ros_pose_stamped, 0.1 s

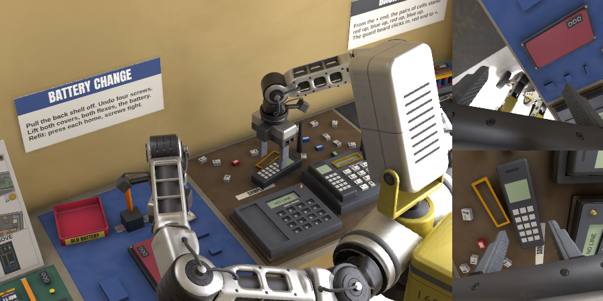R 495 -176 65, 0 0 -100, -99 14 0, 60. L 410 280 187, 0 0 -100, 45 -89 0, 110. Base. Camera -405 1052 1235, 52 -61 -60, -77 -64 -1
right_pose: {position: {x: 0.4950, y: -0.1764, z: 0.0648}, orientation: {x: -0.654, y: 0.756, z: 0.000, w: 0.001}}
right_gripper: {position: 0.0602}
left_pose: {position: {x: 0.4096, y: 0.2799, z: 0.1865}, orientation: {x: 0.973, y: 0.231, z: 0.001, w: 0.002}}
left_gripper: {position: 0.1100}
base: {forward: 0.0000, left: 0.0000, turn_left: 0.000}

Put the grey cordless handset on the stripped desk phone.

right_pose: {position: {x: 0.4934, y: -0.1942, z: 0.0559}, orientation: {x: -0.654, y: 0.756, z: 0.001, w: 0.000}}
left_pose: {position: {x: 0.4097, y: 0.2797, z: 0.1864}, orientation: {x: 0.973, y: 0.231, z: 0.001, w: 0.001}}
base: {forward: -0.0001, left: 0.0000, turn_left: 0.000}
